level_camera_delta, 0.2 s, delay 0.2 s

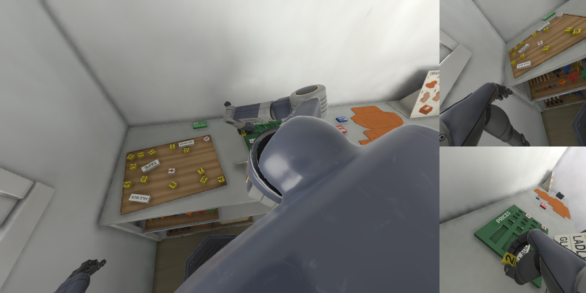R 139 630 598, -6 98 16, 93 0 38, 21, tips 15 29 124, 24 65 125, 6 65 125, -10 43 56, -22 41 51. L -326 552 -59, 0 100 0, 46 0 -89, 96, tips 15 12 123, 21 -106 124, 4 -106 125, -13 -107 122, -28 -104 102. Base. Head -47 52. Camera 706, 0 79 61, 100 0 0

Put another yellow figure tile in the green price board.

R610505532500511499485t501517495i499491497m500492497r500500500l501499501 L500500500 B500500500 E500500
